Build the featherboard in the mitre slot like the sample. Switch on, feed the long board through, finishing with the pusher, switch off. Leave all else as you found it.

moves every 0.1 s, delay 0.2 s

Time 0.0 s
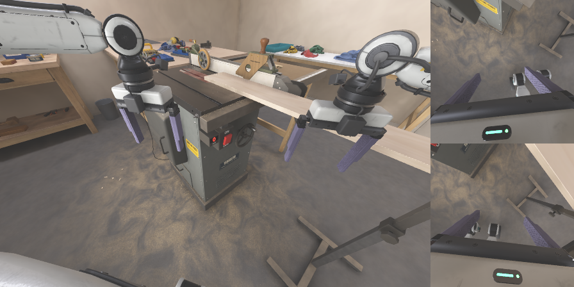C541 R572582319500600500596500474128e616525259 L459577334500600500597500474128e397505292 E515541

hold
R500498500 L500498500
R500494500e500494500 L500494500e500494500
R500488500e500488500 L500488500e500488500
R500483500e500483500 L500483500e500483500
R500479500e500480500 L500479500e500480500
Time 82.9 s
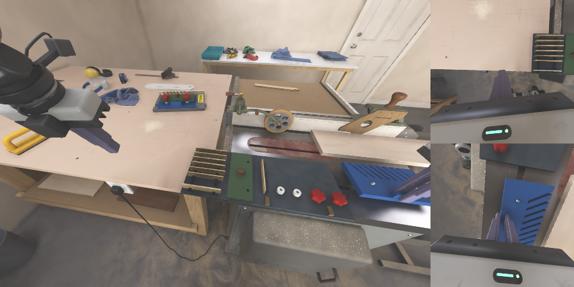C544 R641608301500600500515500599012e640539225 L438571315500595531600499500000e375534262 E500544

hold
R499499500
hold
hold
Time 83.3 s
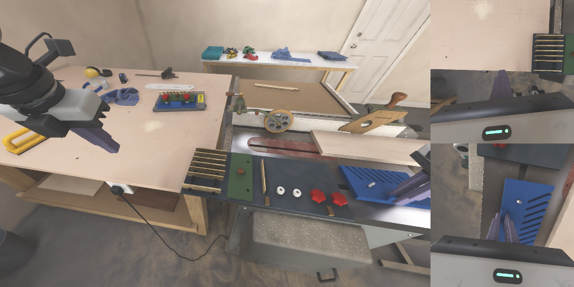C544 R641612301500600501516499599012e640539225 L438571315500595531600499500000e375534262 E500544

hold
hold
hold
R499501500500500500517
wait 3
R501500500
hold
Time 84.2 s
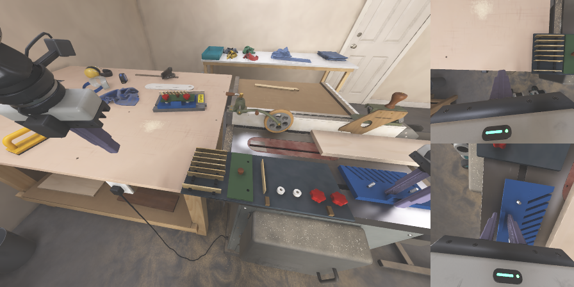C544 R640612301500600500516500599029e640539226 L438571315500595531600499500000e375534262 E500544

R500492500
R500478500
R500476500
R500488499
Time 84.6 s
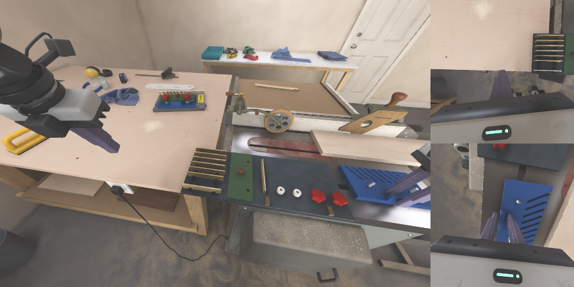C544 R641609301500600501516499599029e640539225 L438571315500595531600499500000e375534262 E500544

hold
hold
hold
R493487501500503500504
R483476501500507500500
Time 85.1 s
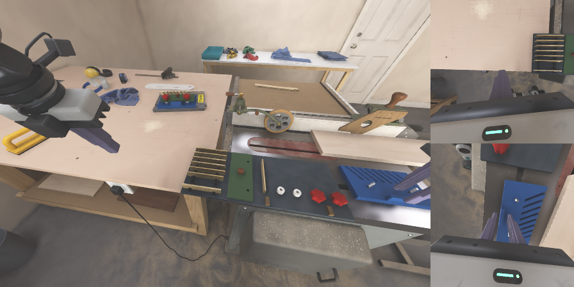C544 R641604301500600501516499599029e640538225 L438571315500595531600499500000e375534262 E500544

R465481503500517500500
R448492504500527500500
R439498505500532500500
R437500504500533501500
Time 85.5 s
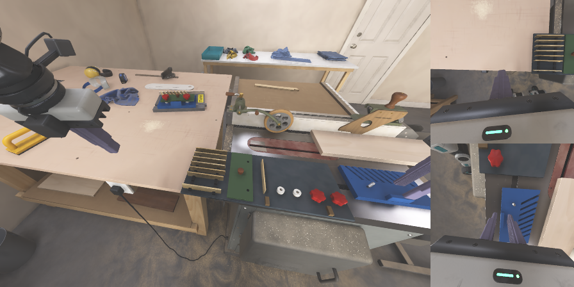C544 R633598302500600501529499596034e640539227 L438571315500595531600499500000e375534263 E500544

R436501504500533501500e497507531
R436501505499533501500e494506538 Le499498498
R436500505499534501500
R436500505500534501500
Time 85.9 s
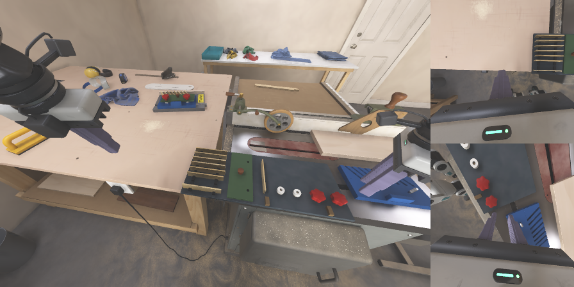C544 R609597303501600501565498576033e640542237 L438571315500595531600499500000e375534262 E500544

R439500504500532501500
R445502504500529501500
R463508503500519501500
R482513501500510501500
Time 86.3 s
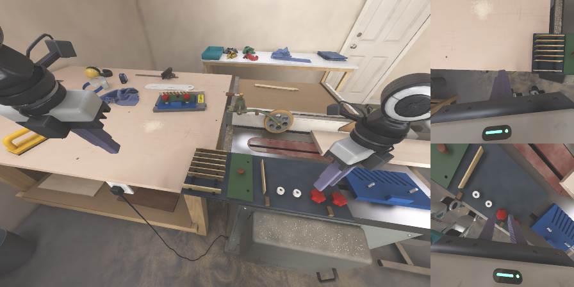C544 R578597305501600501595499530033e633546258 L438572315500595531600500500000e375534262 E500544

R495510500
hold
hold
hold
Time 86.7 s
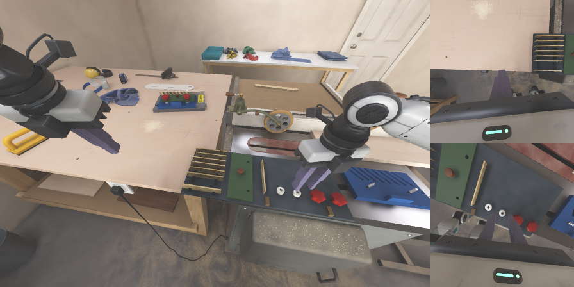C544 R567601306501600500599499511033e628549266 L438571315500595531600499500000e374534262 E500544

hold
R500500500
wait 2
R500511500
R500522500500500501500
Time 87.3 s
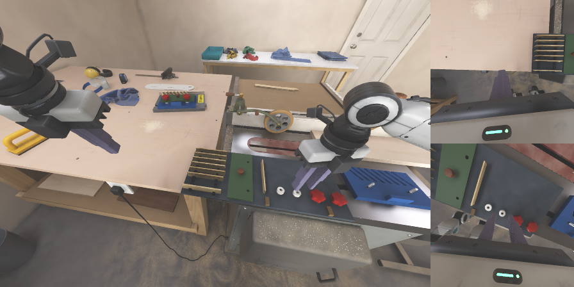C544 R567601306501600500599499511033e629549266 L438572315500595531600499500000e375534262 E500544

R500525499
R501522499
R500513500
hold
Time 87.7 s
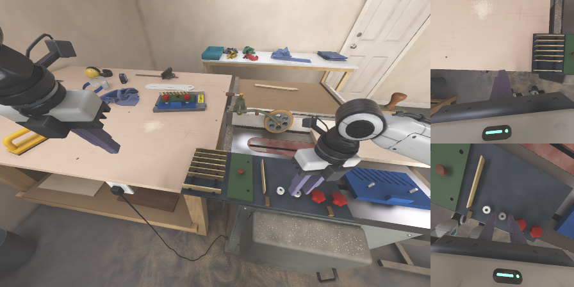C544 R567609306500600500599500511033e629551264 L438572315500595531600499500000e374534262 E500544

hold
R500500500
R500500500500500500466
hold
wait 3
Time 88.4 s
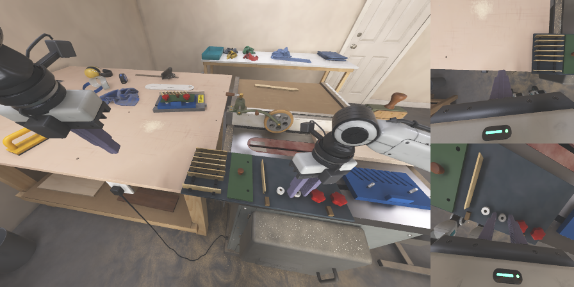C544 R567612306500600500599500511033e629553264 L438572315500595531600499500000e375534262 E500544

hold
R500498500
R500487500
R501475500e501487502
R505470500e502486500
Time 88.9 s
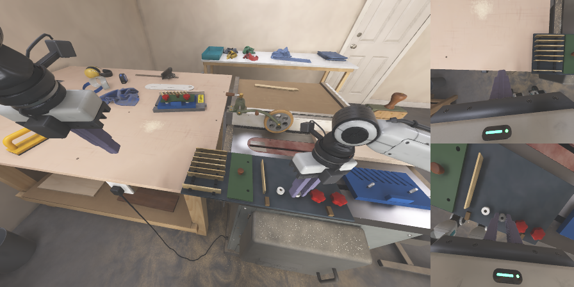C544 R567612306500600500599500511020e629552264 L438572315500595531600499500000e375534262 E500544

R512471501
R527480502
R543490504
R554497505
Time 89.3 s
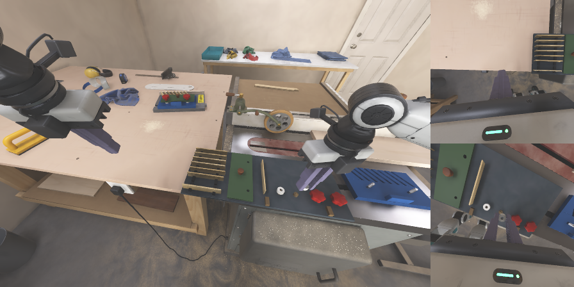C544 R570600306500600501599500511020e630548263 L438572315500595531600499500000e375534262 E500544

R558500505
R559500506
R559500506
R559500505
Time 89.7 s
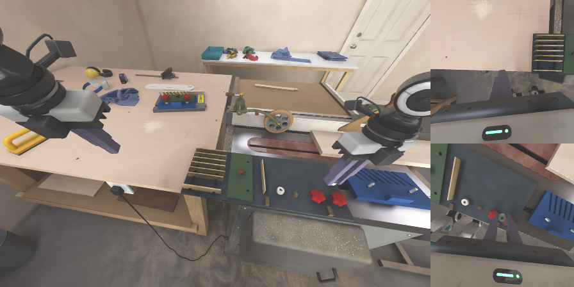C544 R592598308499600500599501511020e637545249 L438572315500595531600499500000e374534262 E500544

R558501505
R551502505
R541504504
R524511503
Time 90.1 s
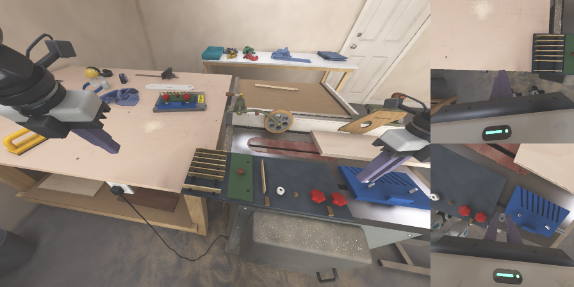C544 R617598310499600500599501511020e639543239 L438572315500595531600499500000e374534262 E500544

R509516501
R501511500
R500504500
hold
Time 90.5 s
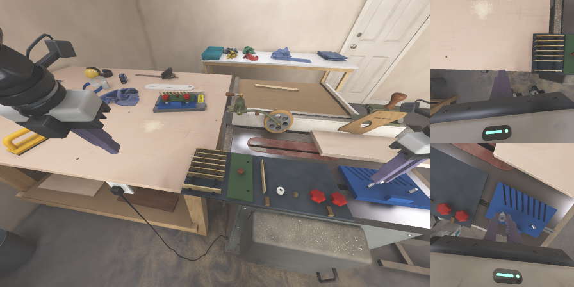C544 R629601312499600500599501511020e639543238 L438572315500595531600499500000e374534262 E500544

hold
hold
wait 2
R499504500
R499508500500501500500
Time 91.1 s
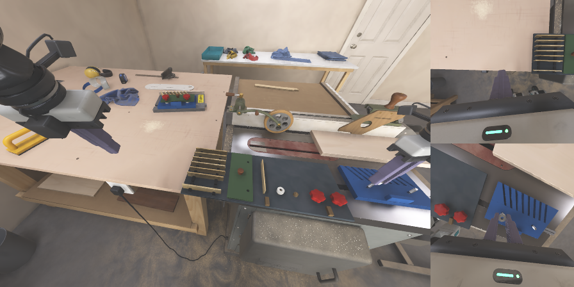C544 R629603312500600500599500511020e640543237 L438572315500595531600499500000e375534262 E500544

R500508500
R500506500
R500505500
R500505500
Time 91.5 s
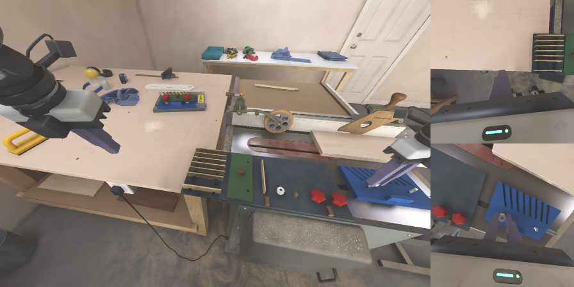C544 R629606312500600500599500510020e640543237 L438572315500595531600499500000e375534262 E500544

hold
hold
hold
hold
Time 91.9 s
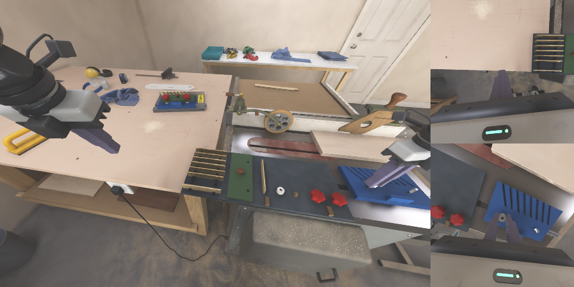C544 R629607312500600500599500510020e640543237 L438572315500595531600499500000e375534262 E500544

hold
R500505500
R500510500
R500512500
R500510500
R499506500
hold
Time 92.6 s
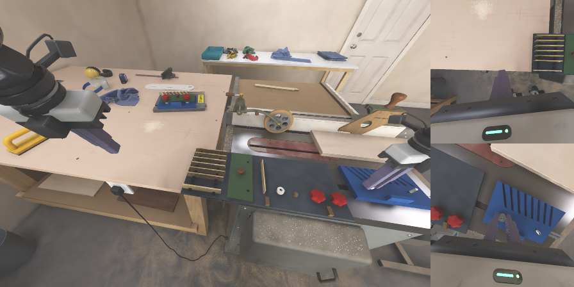C544 R629611312500600500599500510020e640544237 L438572315500595531600499500000e374534262 E500544

hold
R500500500500500500514
hold
hold
hold
